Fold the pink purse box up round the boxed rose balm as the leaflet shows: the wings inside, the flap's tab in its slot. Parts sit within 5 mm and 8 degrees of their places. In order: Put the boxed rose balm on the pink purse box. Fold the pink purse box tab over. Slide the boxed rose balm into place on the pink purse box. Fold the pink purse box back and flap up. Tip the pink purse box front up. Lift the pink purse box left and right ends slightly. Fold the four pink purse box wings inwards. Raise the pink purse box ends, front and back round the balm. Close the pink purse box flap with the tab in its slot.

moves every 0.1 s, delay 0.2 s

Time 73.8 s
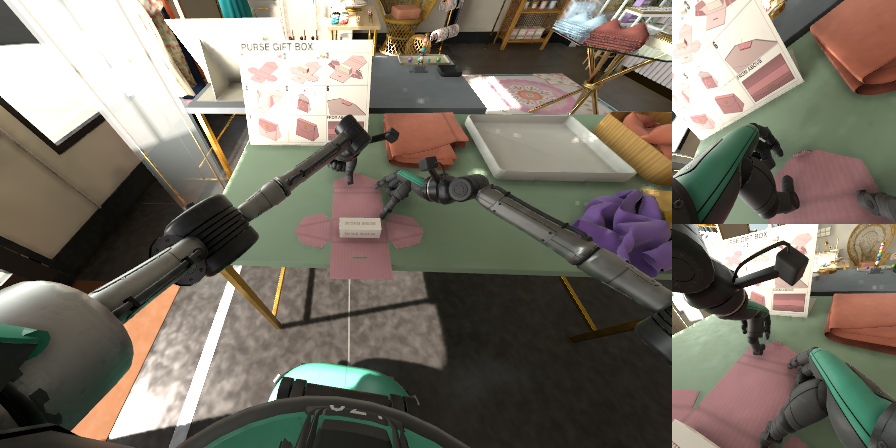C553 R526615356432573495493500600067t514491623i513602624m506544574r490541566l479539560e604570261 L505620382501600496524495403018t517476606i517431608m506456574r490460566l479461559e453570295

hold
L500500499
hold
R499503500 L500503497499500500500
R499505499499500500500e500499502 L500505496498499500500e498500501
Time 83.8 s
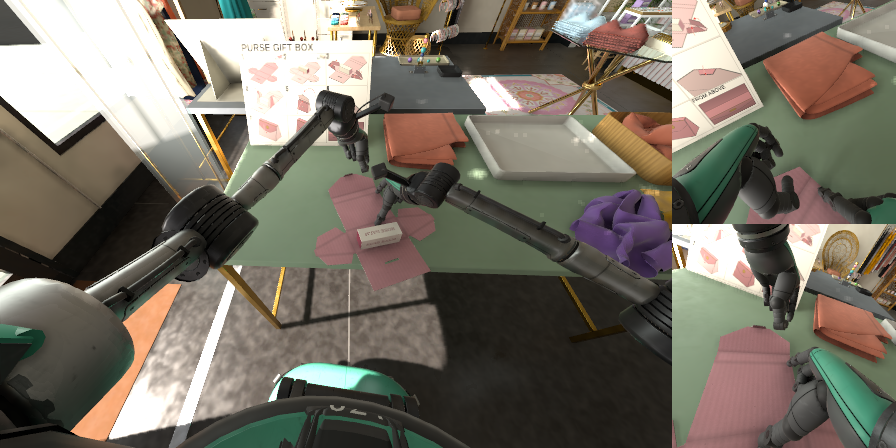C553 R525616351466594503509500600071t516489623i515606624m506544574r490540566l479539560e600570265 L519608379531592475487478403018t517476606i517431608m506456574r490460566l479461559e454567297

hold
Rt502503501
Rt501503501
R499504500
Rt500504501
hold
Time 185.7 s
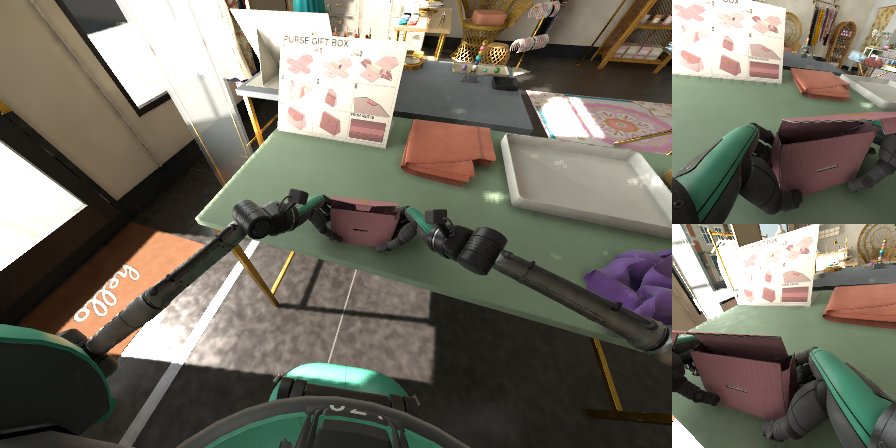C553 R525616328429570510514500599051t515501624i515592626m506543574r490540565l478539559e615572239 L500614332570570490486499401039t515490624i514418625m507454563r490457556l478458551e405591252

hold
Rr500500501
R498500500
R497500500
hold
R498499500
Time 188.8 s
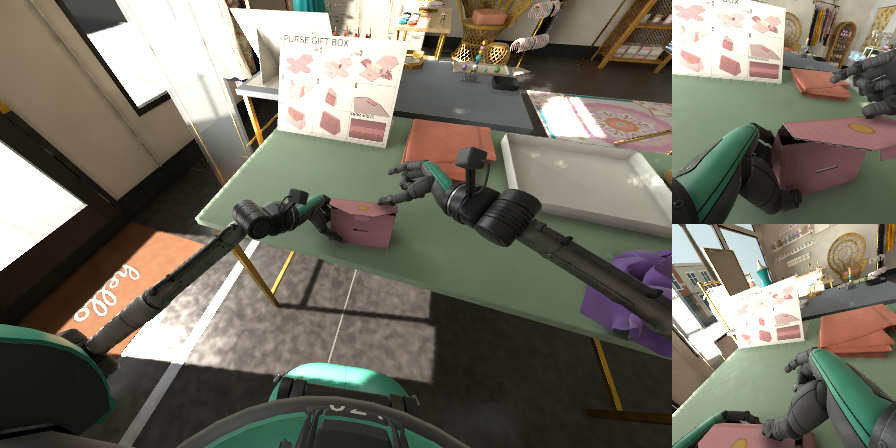C553 R525586337421554529531495595051t517502625i515593626m506544575r490540566l479539560e615571240 L500614332570570490486500401039t514490624i514418625m507455563r490457556l478458551e405591252

R499507496498501498500
R499507496497500497500t496498500
R500507497497500497500
R500506498498501498500t496499499
R500507499498501498500t496500499
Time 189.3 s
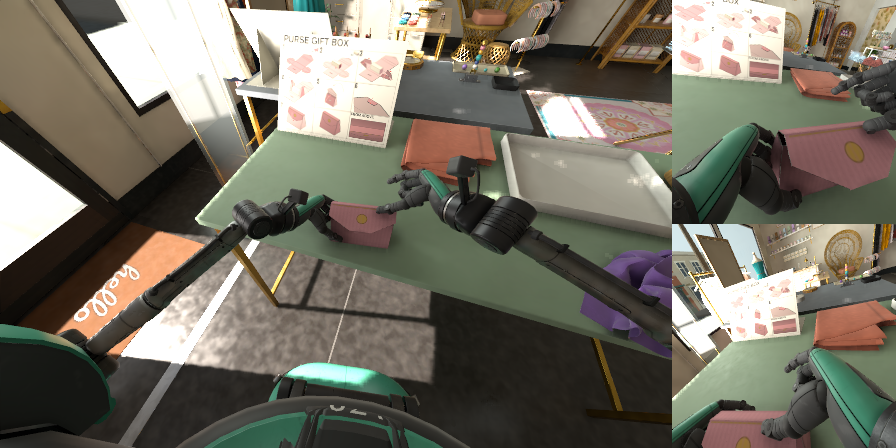C553 R525590335424559528533498594051t517501625i515593626m506544575r490540566l479539560e615572239 L500614332570570490486500401039t514490624i514418625m507455563r490457556l478458551e405591252

hold
R500501500500500499500t496500500
Rt496501500
R500500500
Rt497502500
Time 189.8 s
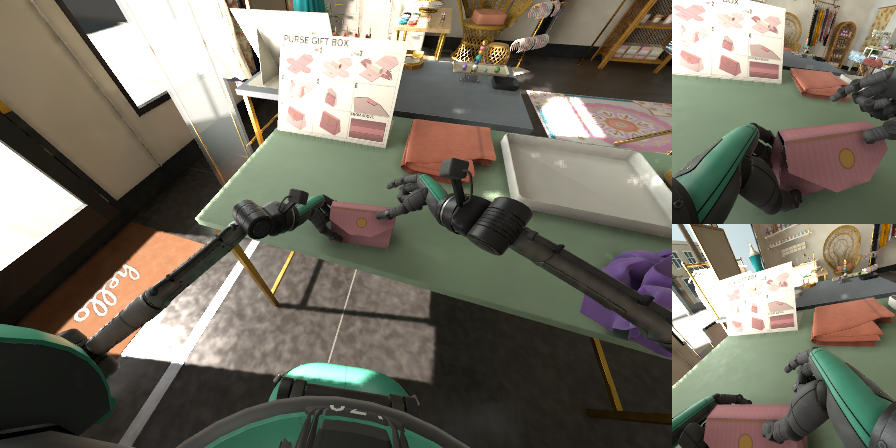C553 R525592334426562527534500594053t515500624i515593626m506544575r490540566l479539560e614572240 L500614332570570490486500401039t514490624i514418625m507455563r490457556l478458551e405591252

R500500500
R500498497501500500500
R500496494501500501500t498503500
R500499492500501500500
R499504493499501499500
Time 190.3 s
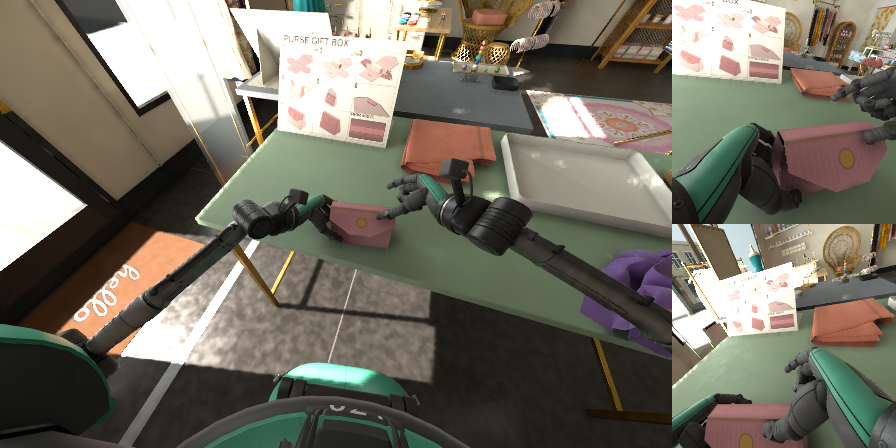C553 R525592333426562527534499594052t514500624i515593626m506544575r490540566l479539560e614572239 L500614332570570490486500401039t514490624i514418625m507455563r490457556l478458551e405591252

R499508496499501498500
R499508499499500499500
R500505501499500499500t499500500
Rt500499500
hold
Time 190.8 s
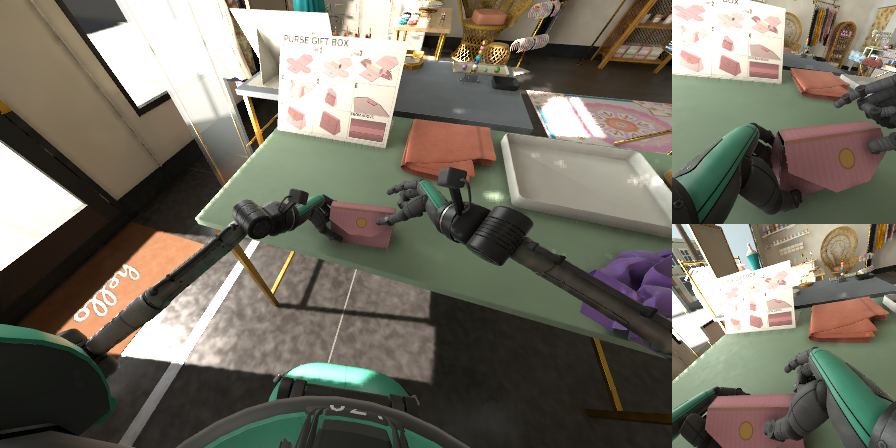C553 R525594331427563527535500594050t514503624i515593626m506544575r490540566l479539560e615573238 L500614332570570490486500401039t514490624i514418625m507455563r490457556l478458551e405591252

hold
R501503502
R501506504t500500501
hold
hold
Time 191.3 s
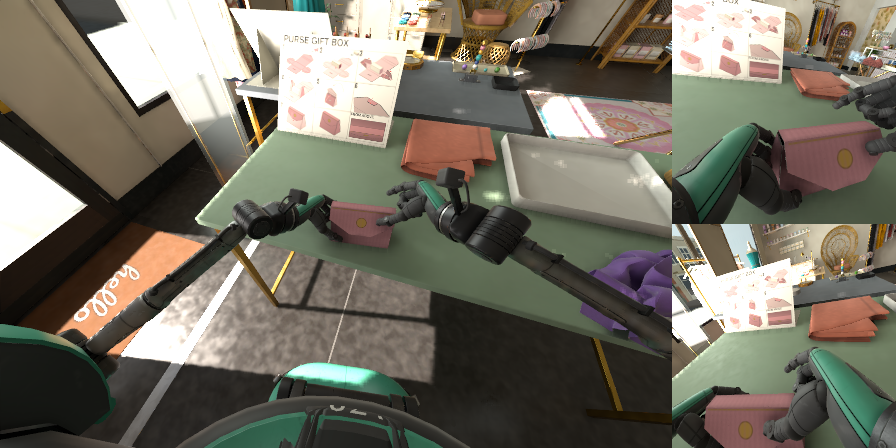C553 R525595331428564527535501594052t514501624i515593626m506544575r490540566l479539560e614573238 L500614332570570490486500401039t514490624i514418625m507455563r490457556l478458551e405591252

Rt500501500
R500500501
hold
Rt500502500
R500500501
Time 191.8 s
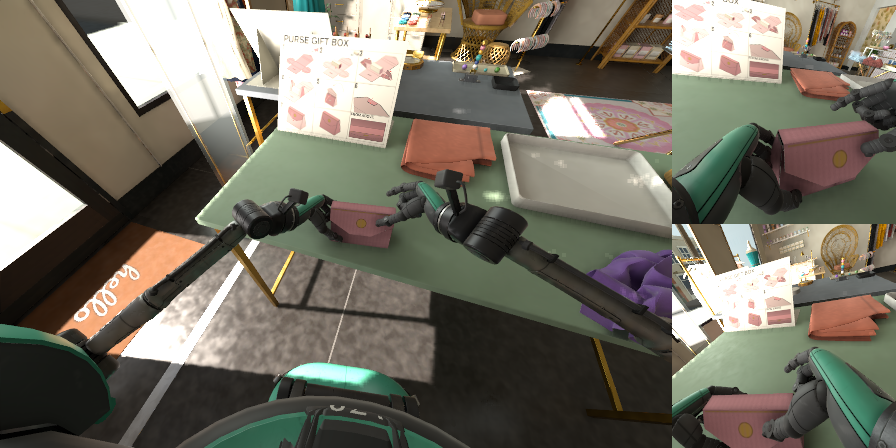C553 R525596332428564527535501594052t515500625i515593626m506544575r490540566l479539560e614574238 L500614332570570490486499401039t514490624i514418625m507455563r490457556l478458551e405591252

R500500502
R500500502t500502500
Rt500503500
hold
hold
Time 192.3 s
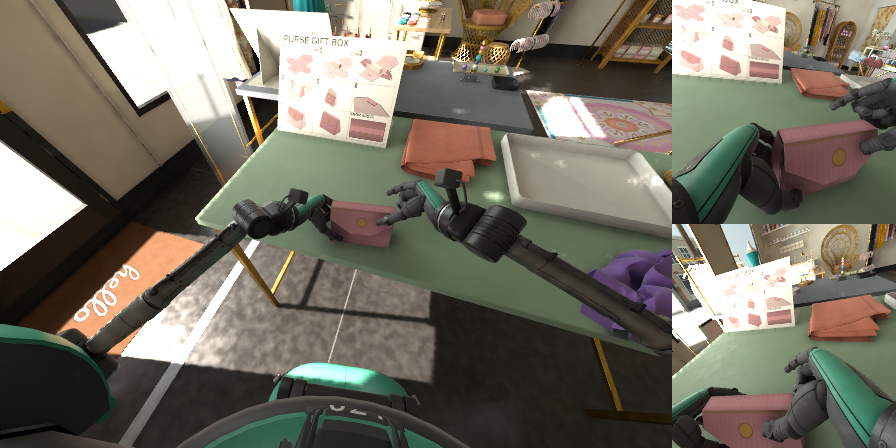C553 R525596333428564527535501594053t515500625i515593626m506544575r490540566l479539560e614574239 L500614332570570490486499401039t515490624i514418625m507455563r490457556l478458551e405591252

R501498496500506500500 Lt499476496
R502497492500512500500
R501500489501515500500t500502500
R500505488501516500500e489516492
R499508488500516500500
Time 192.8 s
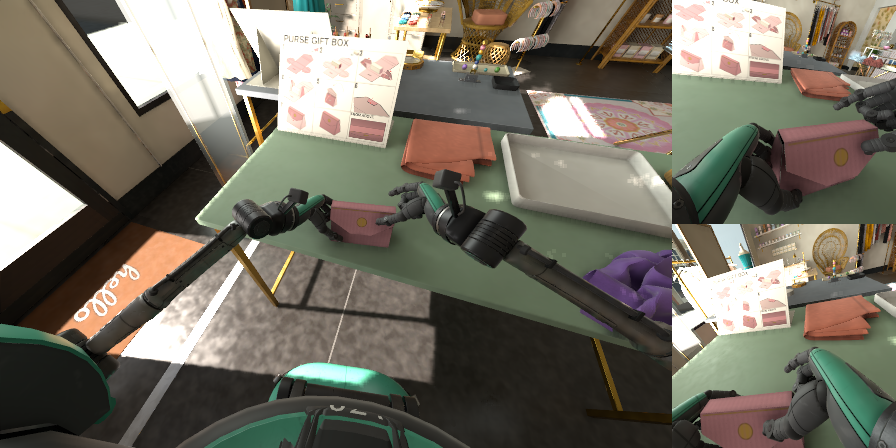C553 R526595331430564532543501590051t515502624i515593626m506544575r490540566l479539560e613576237 L500614332570570490486499401039t515490624i514418625m507455563r490457556l478458551e405591252

R499508490500514500500
R499507495500509500500t499500500
R500505500
Rt499499500
hold
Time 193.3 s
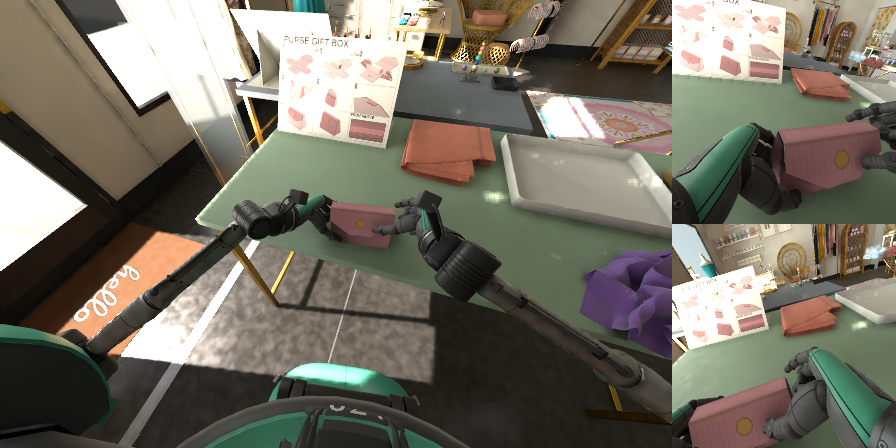C553 R526599327439563548563501578050t516503624i515593626m506544575r490540566l479539560e607584234 L500615332570570490486500401039t514490624i514418625m507455563r490457556l478458551e405591252

R500501500
hold
hold
R500501503t499500500
R501502505
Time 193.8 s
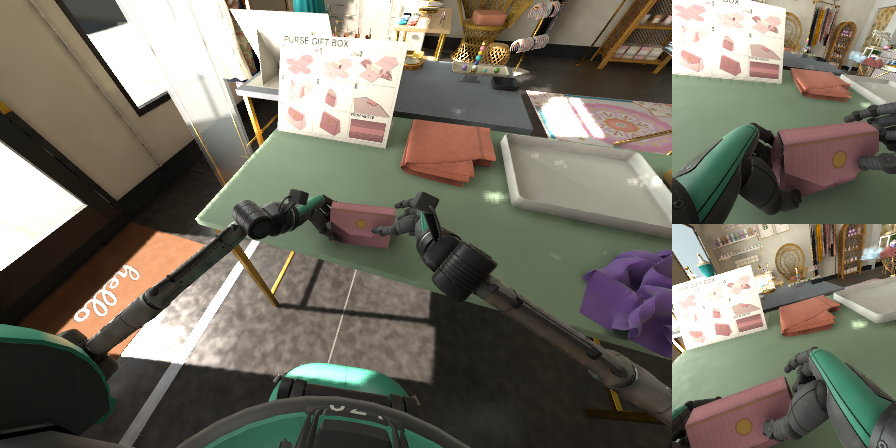C553 R526600328440563549564500577051t515502624i515593626m506544575r490540566l479539560e606585234 L500614332570570490486500401039t514490624i514418625m507455563r490457556l478458551e405591252

Rt499500500
hold
hold
R500499501 Lt502475497i503523497
R500499502
R501500503
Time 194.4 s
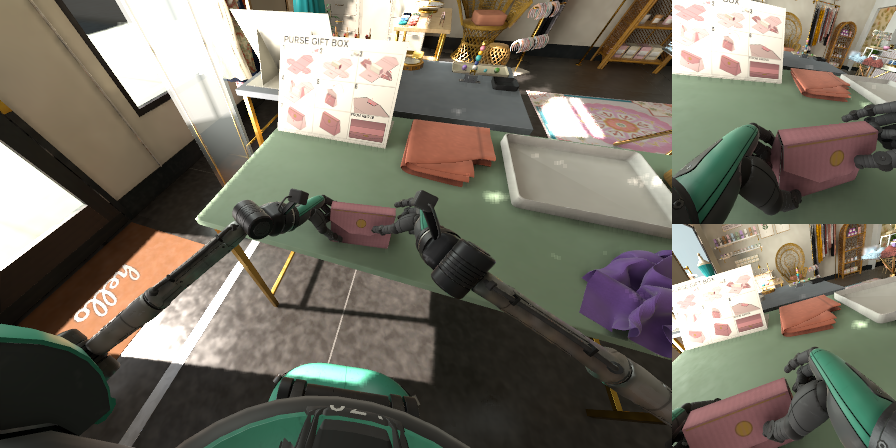C553 R527600329440563549564500577052t514501624i515593626m506544575r490540566l479539560e606585234 L500614332570570490486499401039t514490624i514418625m507455563r490457556l478458551e405591252

Rt501501500
R500501502
R500501502
Rt501502500
hold
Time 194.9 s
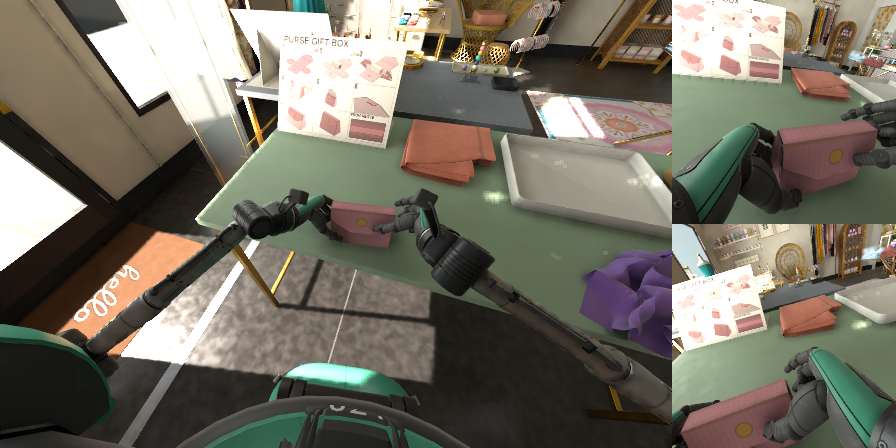C553 R527600330440563549564500577053t514500624i515593626m506544575r490540566l479539560e606585235 L500614332570570490486499401039t515489625i515417625m507455563r490457556l478458551e405591252

hold
R500500501
R500500502t502503501
R500501503
hold
R500501502t501504501 Lt500477496i502525496
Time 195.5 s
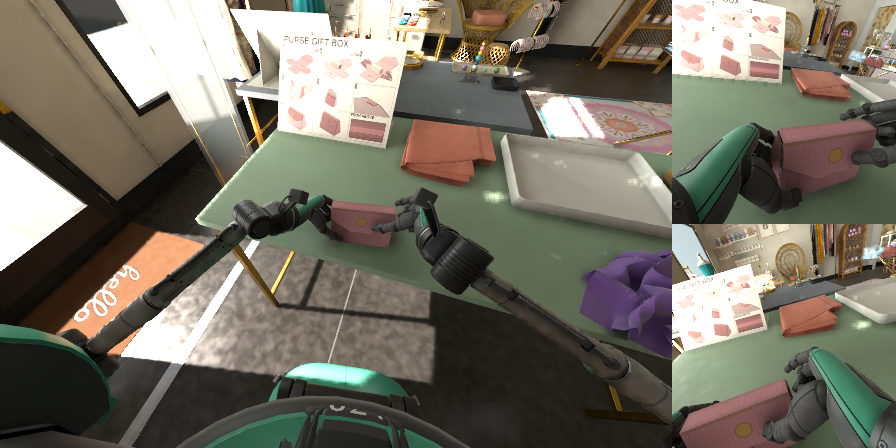C553 R527601330440563549564500577053t515500624i515593626m506544575r490540566l479539560e605585235 L500614332570570490486499401038t515489625i515417625m507455563r490457556l478458551e405591252

R500501503
hold
R500501502t502505501
R500501502
Rt502506500
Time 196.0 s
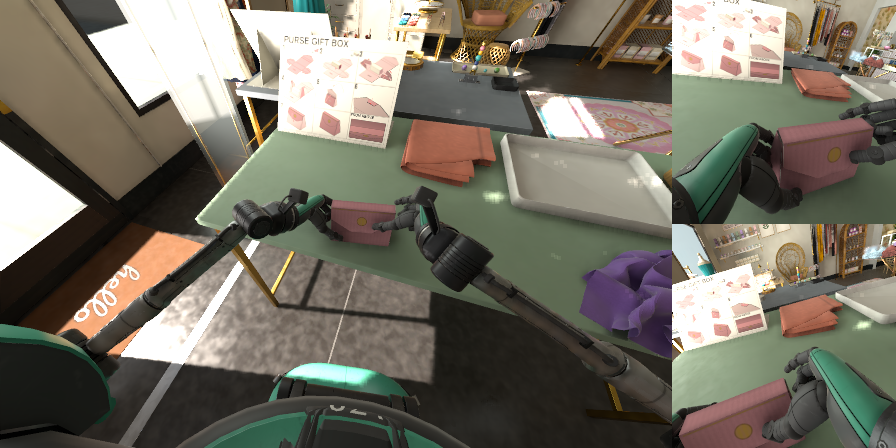C553 R527601331440563549563501577053t515499624i515593626m506544575r490540566l479539560e605585235 L500614332570570490487499401038t516488625i514416625m507455563r490457556l478458551e405591252

hold
R499501501
Lt497478496
R499500499t501506501
R499499497
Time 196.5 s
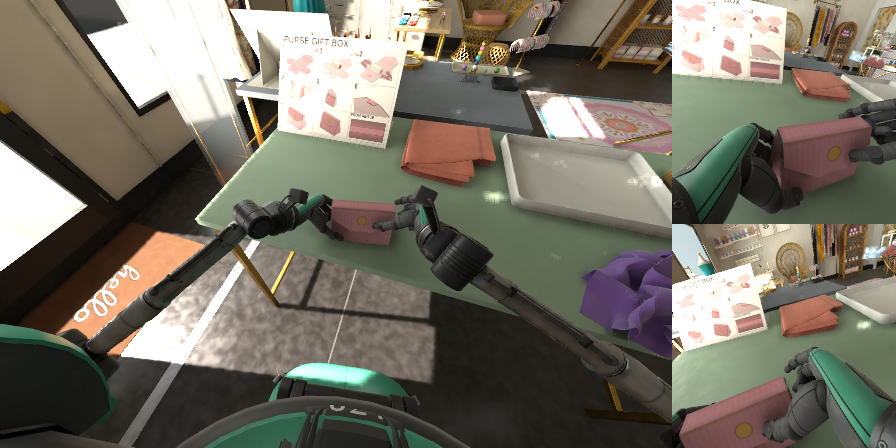C553 R527601332440563549563501577052t515501624i515593626m506544575r490540566l479539560e605585235 L500614332570570490487499401038t517488625i514416625m507455563r490457556l478458551e405591252

R499499495
R499498495t501503500
hold
R500499499t501501500
hold
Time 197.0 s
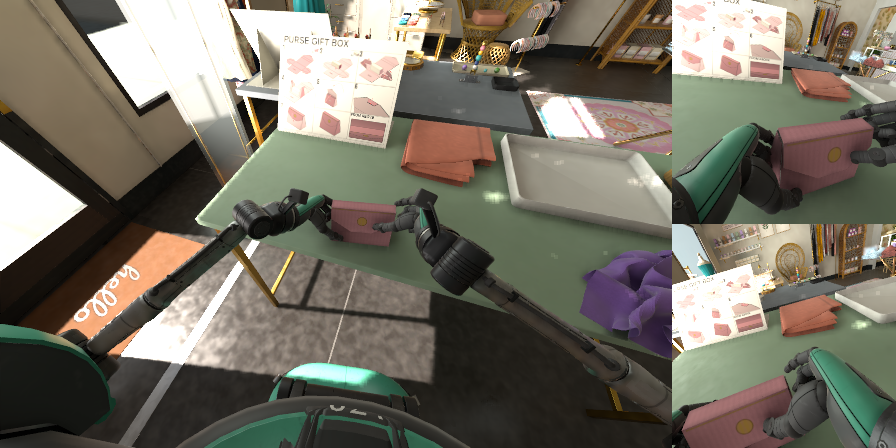C553 R527600330440563549564500577049t516504625i515593626m506544575r490540566l479539560e605585235 L500614332570570490487499401038t515489624i514417625m507455562r490457556l478458551e405591252

R500500500t501500500
Rt499500500
hold
Rt499500500
R500503498
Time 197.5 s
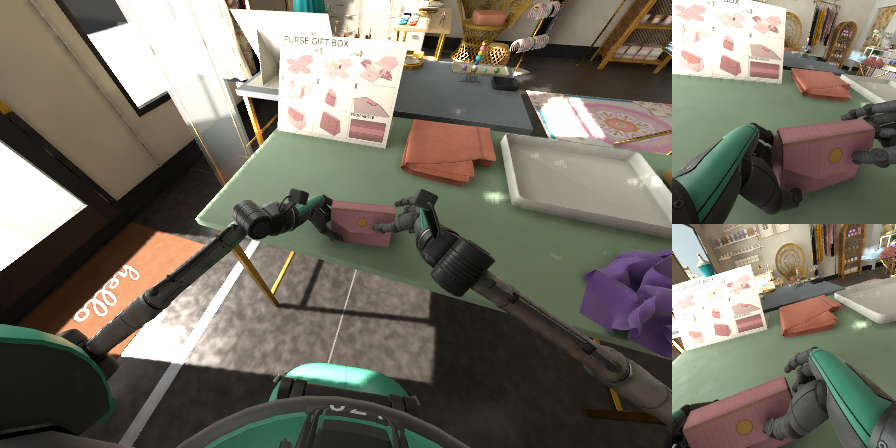C553 R527600329440563549564500577050t516503624i515593626m506544575r490540566l479539560e605585234 L500614332570570490486499401038t515489624i514417625m507455562r490457556l478458551e405591252

R499506496t500499500
R499507495
R499507495
R500507496
R500506497
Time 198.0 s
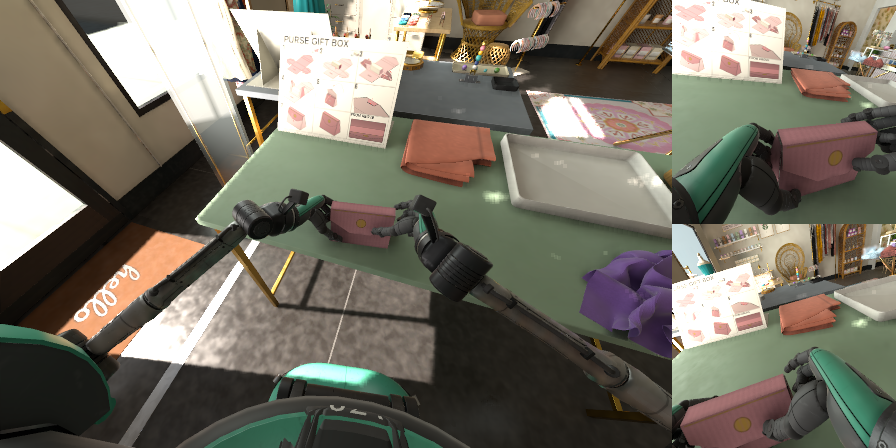C553 R526602328440563549564500577051t515502624i515593626m506544575r490540566l479539560e605585233 L500614332570570490486500401038t513489624i515417625m507455562r490457556l478458551e405591252

R500505498
R500504499
hold
hold
hold
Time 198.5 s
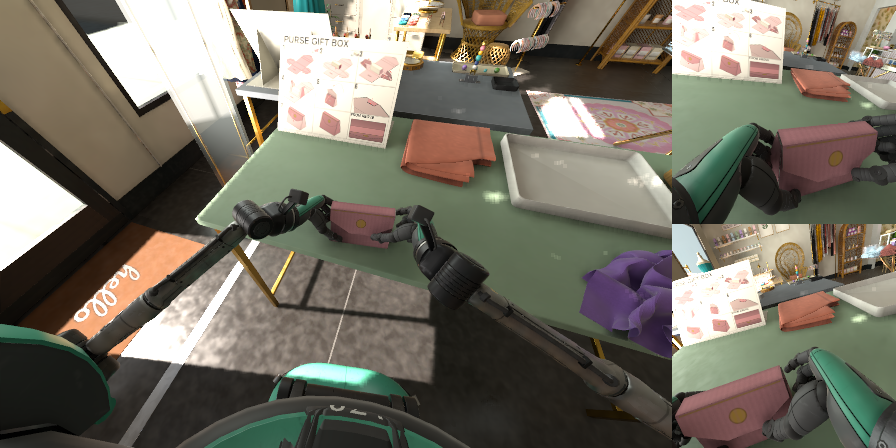C553 R526605327440563549564500577052t515501624i515593626m506544575r490540566l479539560e605586231 L500614332570570490486500401038t513489624i515417625m507455562r490457556l478458551e405591252

R500498500
R500497501
R500497501
hold
Rt501501500
hold
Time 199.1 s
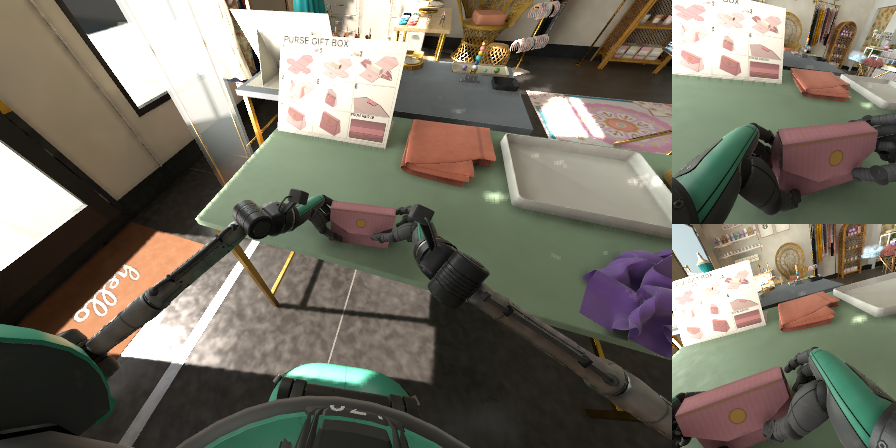C553 R526605327440563549564500577052t515501624i515593626m506544575r490540566l479539560e605586231 L500614332570570490486499401038t513489624i515417625m507455562r490457556l478458551e405591252

Rt502501500
R500502500e502498502
R500504499 Lt501477496i503525496
hold
hold
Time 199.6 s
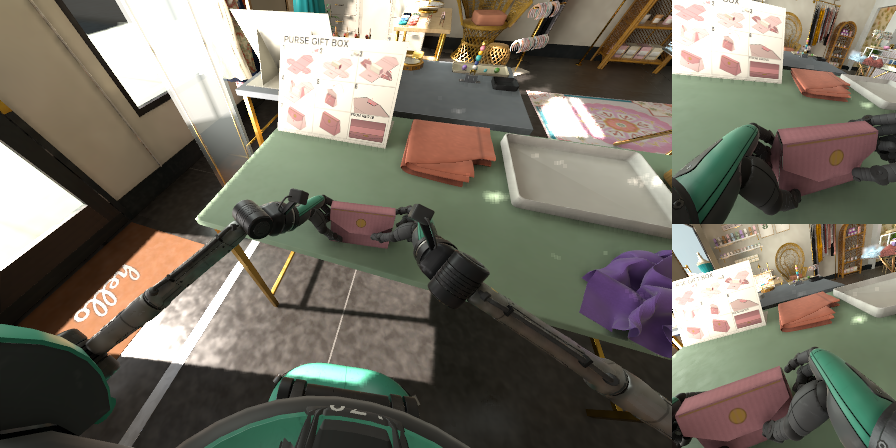C553 R526605327440563549564500577052t515501624i515593626m506544575r490540566l479539560e606585232 L500614332570570490486499401038t513489624i515417625m507455562r490457556l478458551e405591252

R500499501t501502501
R500498502t500502501
Lt502477497
hold
R500499500t501501500
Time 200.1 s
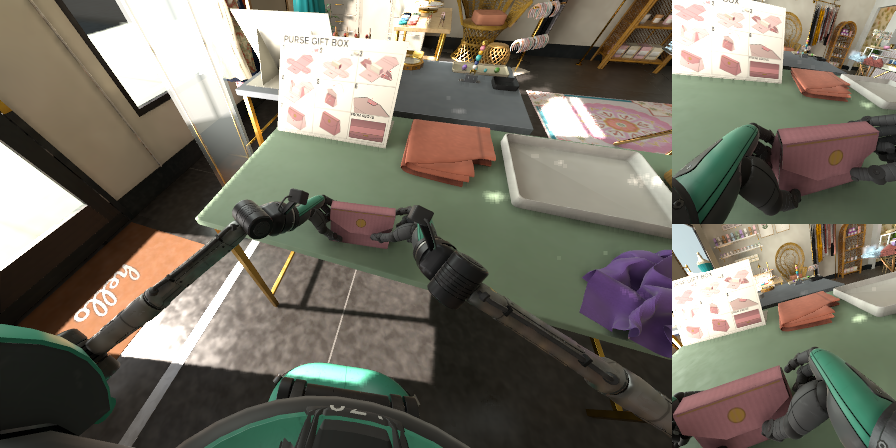C553 R526605327440563549564500577052t516501625i515593626m506544575r490540566l479539560e606585232 L500614332570570490486499401038t513489624i515417625m507455562r490457556l478458551e405591252

hold
hold
hold
R500499500
R500498500t501501500
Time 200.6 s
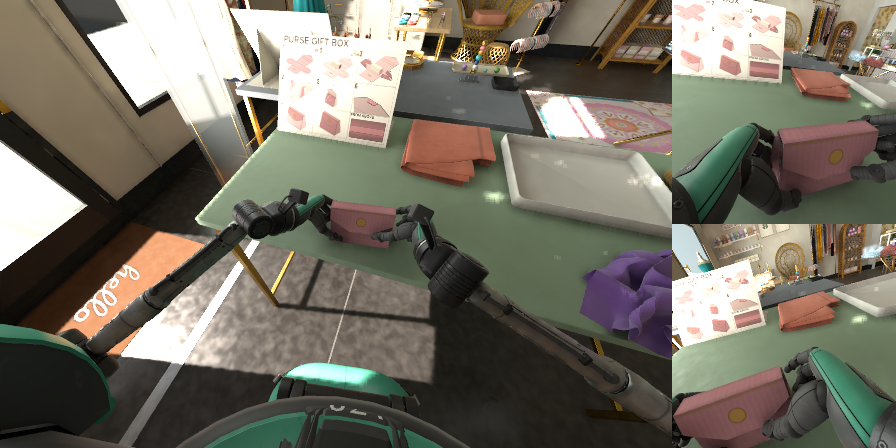C553 R526605327440563549564500577051t515501625i515593626m506544575r490540566l479539560e606585232 L500614332570570490486499401039t514489624i515417625m507455562r490457556l478458551e405591252

hold
Rt502501499
Lt502476497
hold
Rt501501500
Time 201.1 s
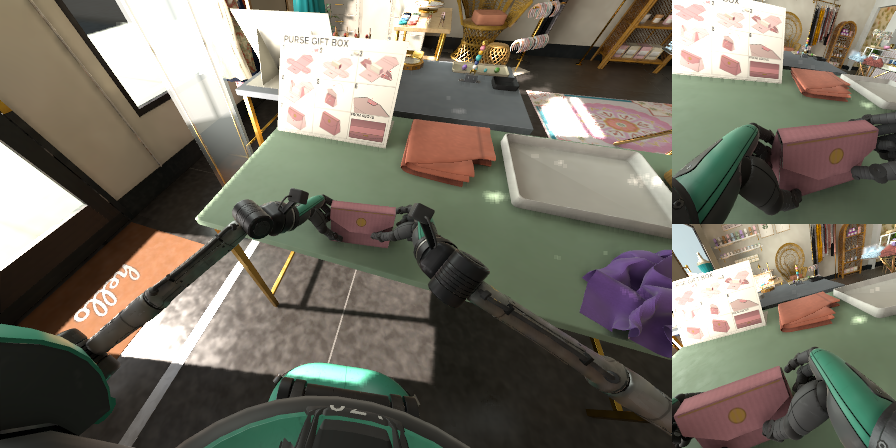C553 R526605327440563549564500577052t515501624i515593626m506544575r490540566l479539560e606585232 L500614332570570490486499401039t515489624i515417625m507455562r490457556l478458551e405591252

hold
R500500501
R500501502
R500501503t501501501
R500501503
R500501503
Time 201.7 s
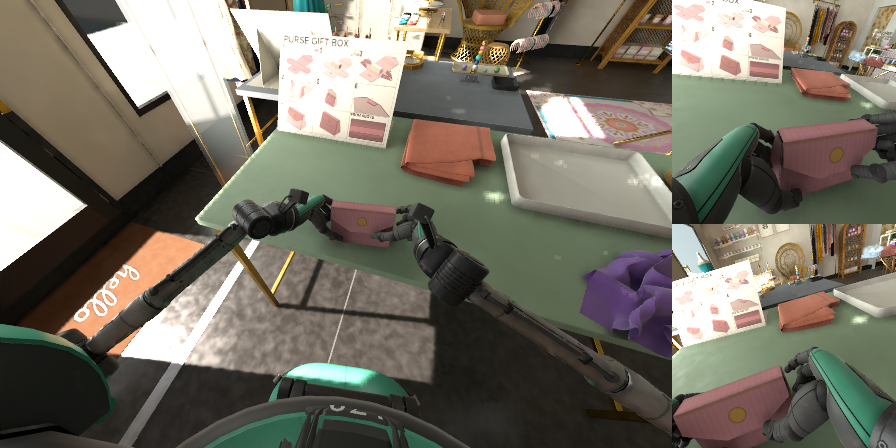C553 R526605328440563549564500577051t516501624i515593626m506544575r490540566l479539560e606585232 L500614332570570490486499401038t515489624i515417625m507455562r490457556l478458551e405591252

hold
R500500501
hold
Rt502500500
hold
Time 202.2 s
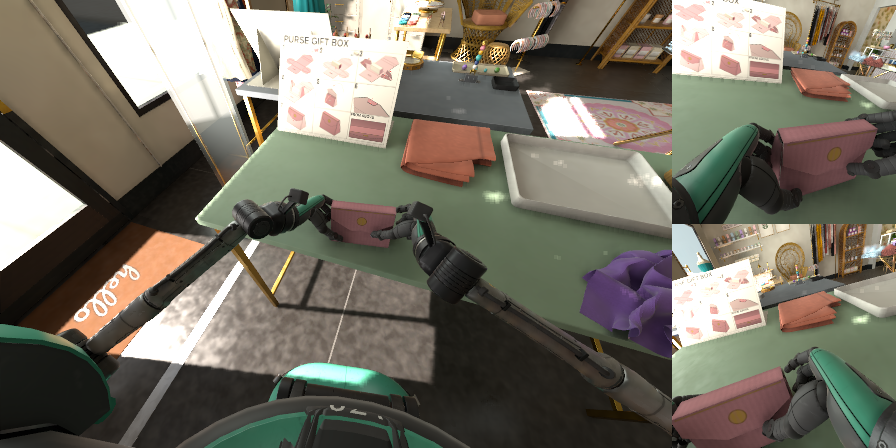C553 R527605329440563549564500577051t515501625i515593626m506544575r490540566l479539560e605585233 L500614332570570490486499401038t515489624i515417625m507455562r490457556l478458551e405591252

hold
R500500501t501501500
R500501503
R500501503
R500500503
R501500503
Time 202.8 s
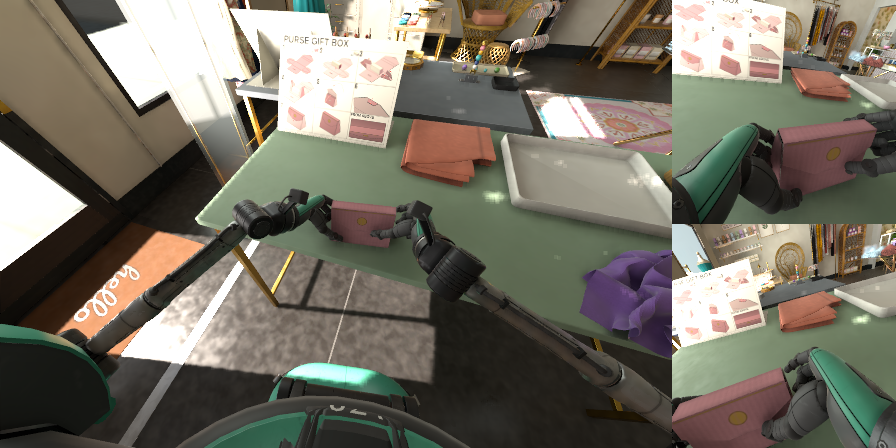C553 R527606330440563549564500577052t516500624i515593626m506544575r490540566l479539560e605586233 L500614332570571490486499401038t515489624i515417625m507455562r490457556l478458551e405591252

hold
R500500501t501503501
R500500501
hold
Rt501504500
R500500500
R499499498
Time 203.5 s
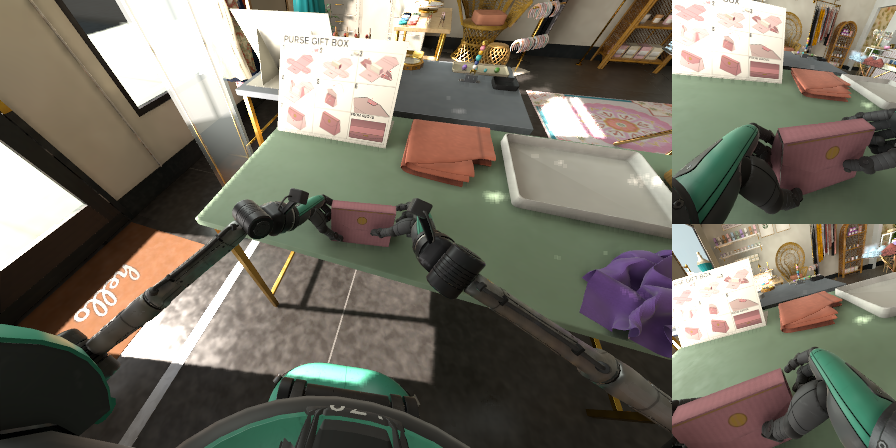C553 R527606330440563549564500577053t516500625i515593626m506544575r490540566l479539560e605586234 L500614332570571490486499401038t516489625i515417625m507455562r490457556l478458551e405591252

R499498496
R499497493
R499497493t500502500
R499498495t499499500
Rt499498500
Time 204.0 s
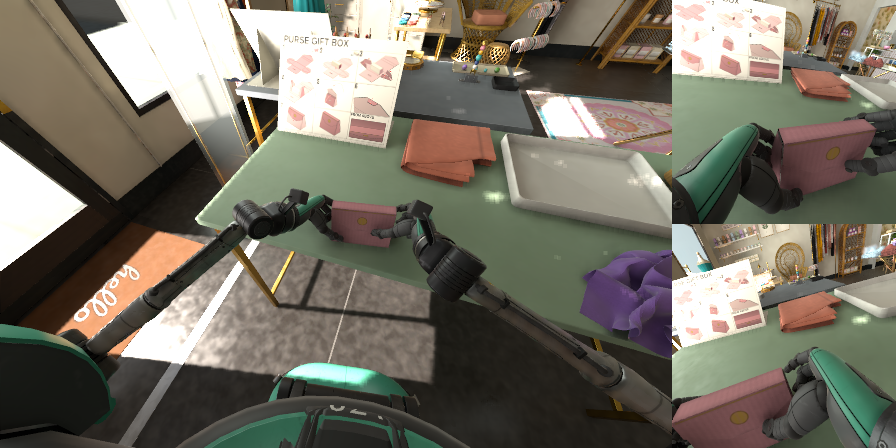C553 R527605329440563549564500577050t516503624i515593626m506544575r490540566l479539560e605586233 L500614332570570490486499401038t516489625i515417625m507455562r490457556l478458551e405591252

hold
hold
R507498498500497500500t500496500i500503500 Lt501482498i501519498
R515496496499494499500t500491500i500509500 Lt500494500i500506500
R518495495499493499500t500487498i500512498 Lt500501500i500499500
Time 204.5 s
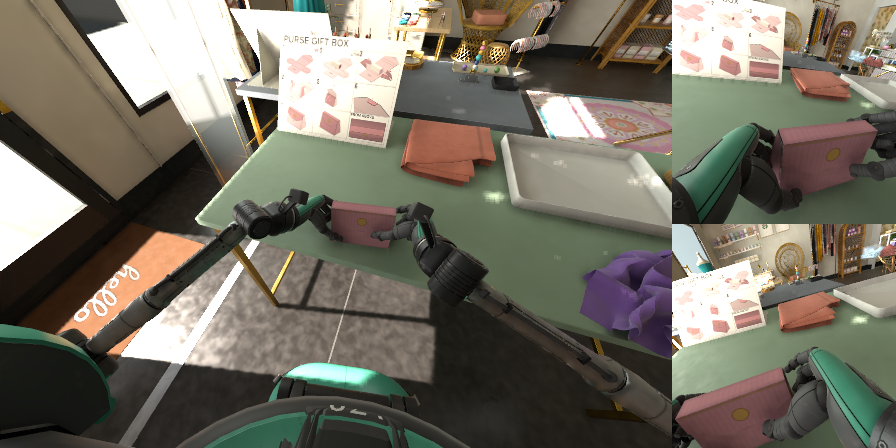C553 R526605327440563549563500577051t515502624i515593626m506544575r490540566l479539560e605586232 L500614332570570490486499401038t515489625i516417625m507455562r490457556l478458551e405591252

R518494496500493499500 Lt500501500i500499500
R517494497500492499500t500495499 Lt500501500i500498500
R516493498499490500500 L498500500t500502500i500498500
R517492500499489500500 L490500501500501495500t500506500i500495500m500501502r500501502l500501501
R517492500500488500500 L481498503499502491500t500510500i500490500m500501505r500503503
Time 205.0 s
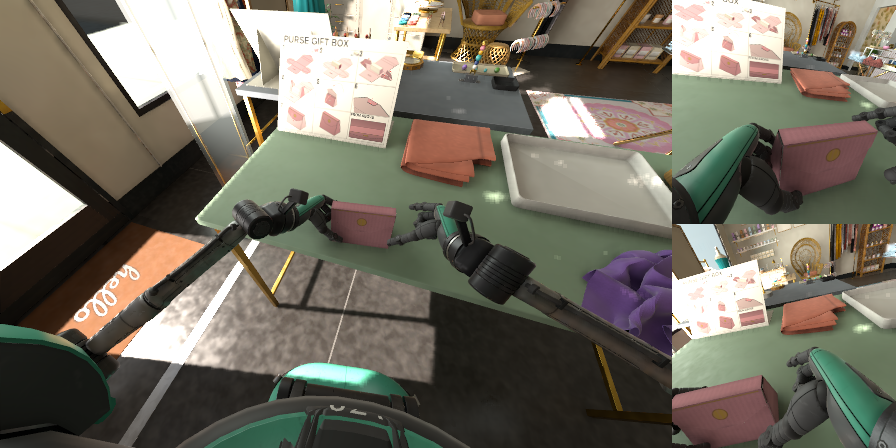C553 R535602325435565540552500585071t515488623i515605624m506544575r490540566l479539560e616574228 L500614332570570490486499401043t515492625i515414625m507455562r490457556l478458551e405591252

R516491501500488499500 L471493506t500514500i500487500m500501506r500501505l501502505
R516490502499488499500 L465486506t500515498i500488499m500500506r500501504l501501503
R517489503499488500500 L465475508i500491498m500500506l501501505
R517489504500488500500 L468465509500500501500m500500505r500500502l500501504
R517488505500488500500 L473457510r500500502l500501504
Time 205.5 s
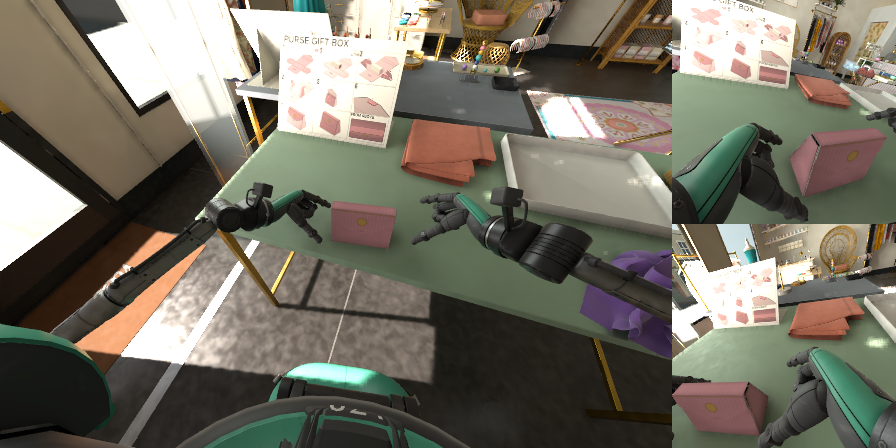C553 R543598325429566525534501594071t515488623i515605624m506544575r490540566l479539560e625557226 L489611334575565488485500401065t515507624i515399625m507456569r490459561l479460555e396584249

R516488505500489500500 L479456510r500500502l500500502
R510492503500493500500 L489471507t501500500r500500502
L496490503r500500502
Lr500500502
hold
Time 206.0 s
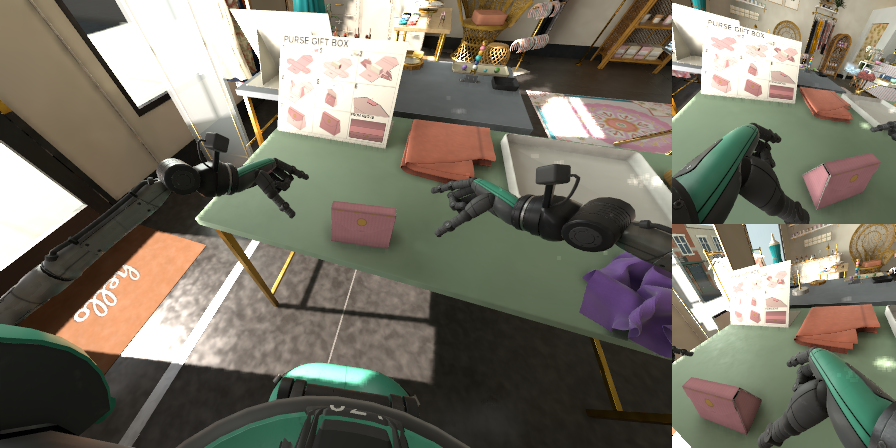C553 R551593327426566511516500599071t515488623i515605624m506544575r490540566l479539560e627547226 L476592339575566488485500401072t515512623i515394624m507456574r490460564l478461559e388574252

hold
hold
hold
hold
hold
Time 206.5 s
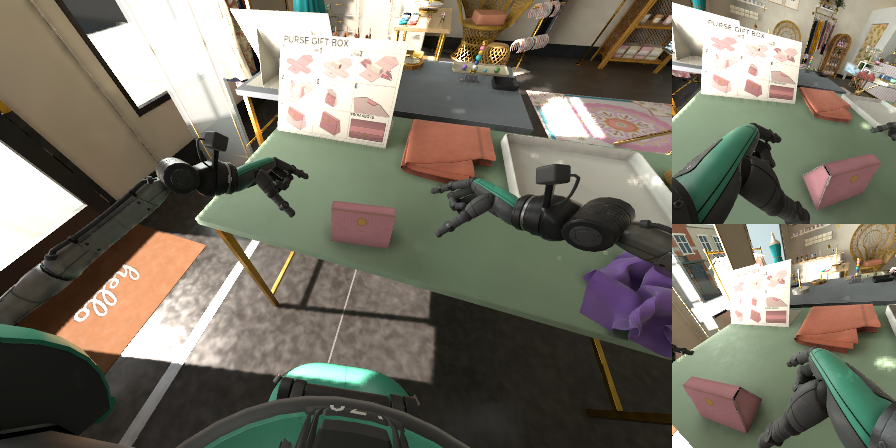C553 R551593327426566511516501599071t515488623i515605624m506544575r490540566l479539560e627547226 L476592339575565488485500401072t515512623i515394624m507456574r490460566l478461559e388574252

hold
hold
hold
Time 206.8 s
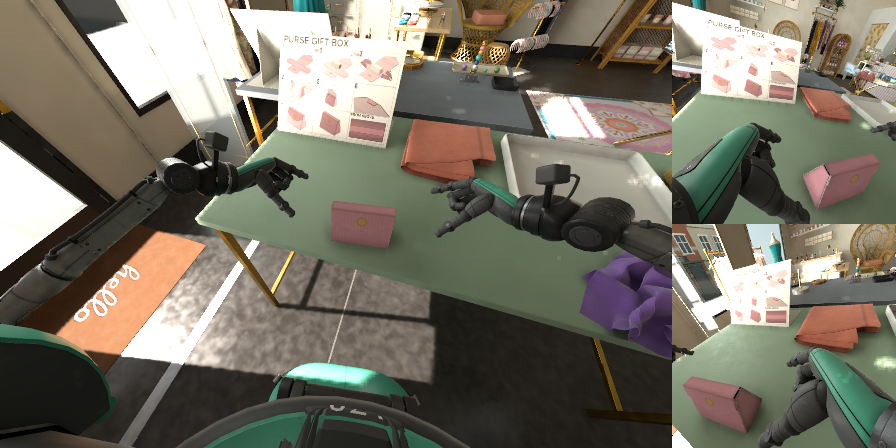C553 R551593327426566511516501599071t515488623i515605624m506544575r490540566l479539560e627547226 L476592339575565488485500401072t515512623i515394624m507456574r490460566l478461559e388574252

hold
R500499500
hold
hold
hold
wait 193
done
